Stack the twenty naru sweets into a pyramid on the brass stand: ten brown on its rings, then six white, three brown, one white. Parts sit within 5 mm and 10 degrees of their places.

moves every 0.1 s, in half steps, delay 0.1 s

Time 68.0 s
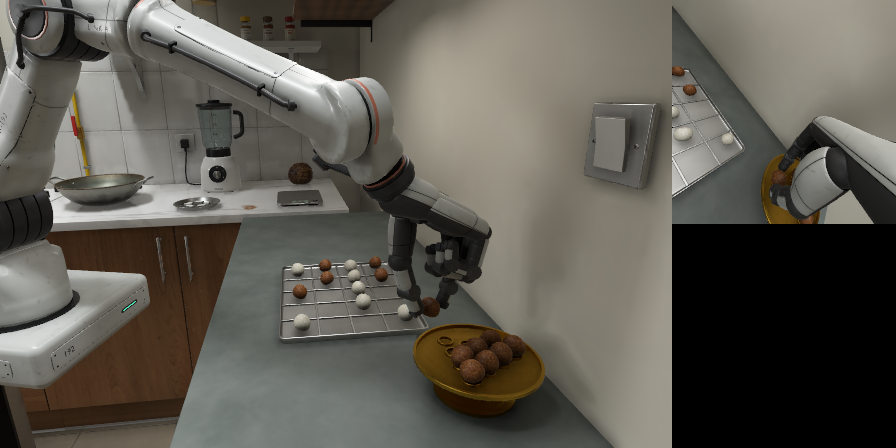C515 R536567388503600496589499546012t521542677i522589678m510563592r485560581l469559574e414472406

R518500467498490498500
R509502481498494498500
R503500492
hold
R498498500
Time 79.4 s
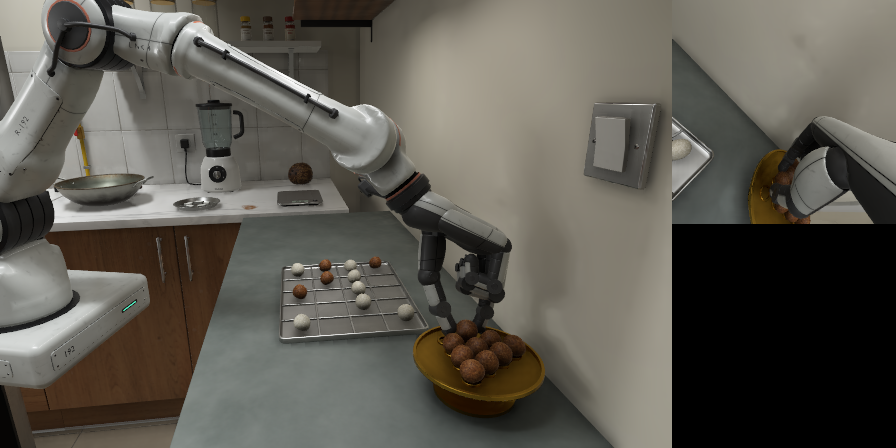C515 R546576390503597474599500510010t521544676i522587678m509563592r485560582l469558574e417473415

Rt500499500i500501500r500499500
R498498500t500499500i500501500
Rt500498500i500502500
R498498498t500498500i500502500r500501500
Rt500495500i500506500m500500502r500500502l500499502
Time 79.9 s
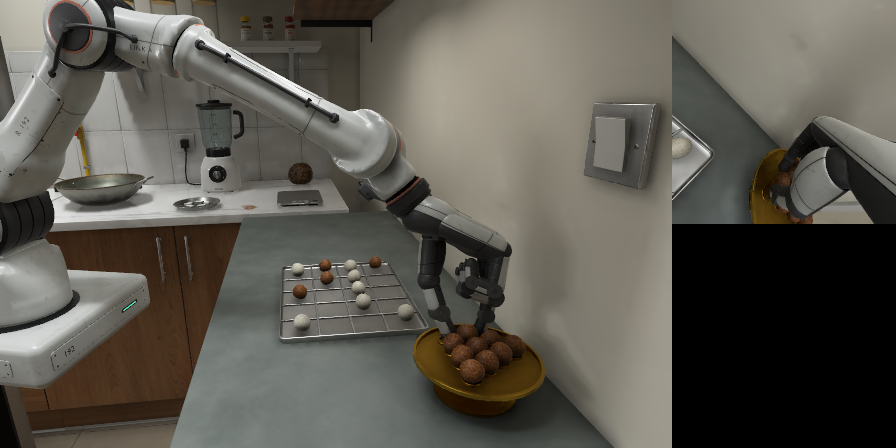C515 R546577390503596474599500510014t521541677i522590679m509563592r486559582l469558574e417473415

Rt500497500m500501505r500498504l500500504
Ri499503500m499501506r500496505l500500505
R498496500m499498509r500497505l500500504
R498484500t500498500i499502500r500500503
R494468503m500498505r500500503l500500502
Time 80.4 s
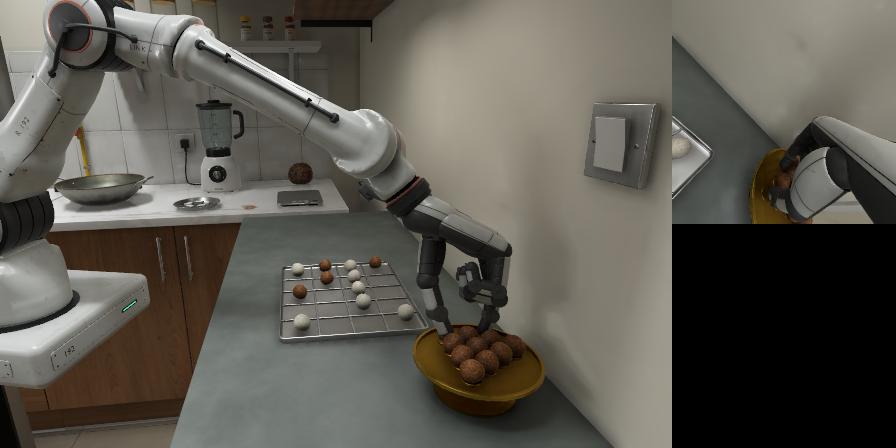C515 R546576389503596474599500510019t521538677i522595679m509562601r486555589l469558580e417473415

R476462517502496502500i500501499m500500503r500500503
R451468539504492503500r500500503l501499502
R431480558507486505500m500501502r500501502
R420492567509482505500r500501502
R417502570511480507500l501499501
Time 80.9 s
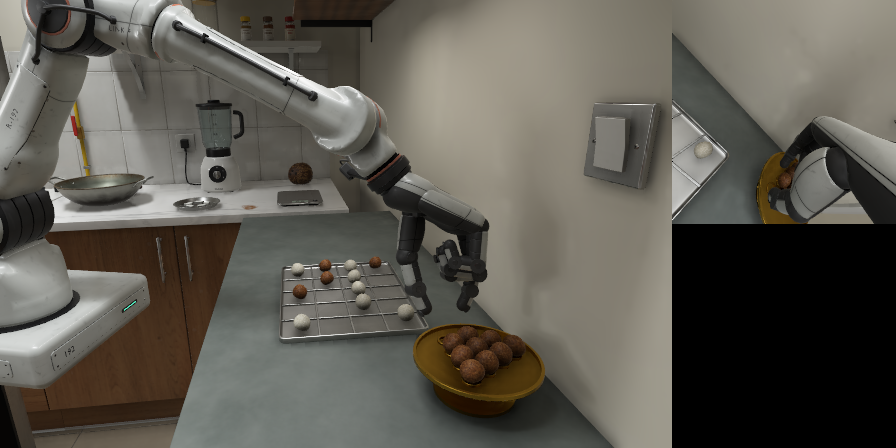C515 R535569399503597477598501518022t521536677i522597678m509562605r486556593l469557583e405464419

R415506570511482507500r500501501
R413510572511482507500l500499501
R413512572511480507500l500499501
R415512572511480507500
R417512570513480506500
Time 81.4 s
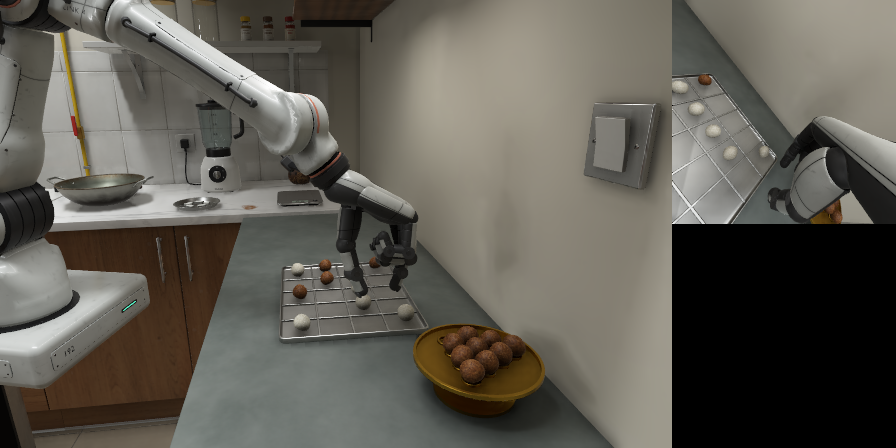C515 R513572419503599485594503535022t521536677i522597678m509562605r486557594l470555584e390457422

R415514570513480506500
R415516570511480507500
R417518572511480505500
R419518569513480504500
R431516556511484505500
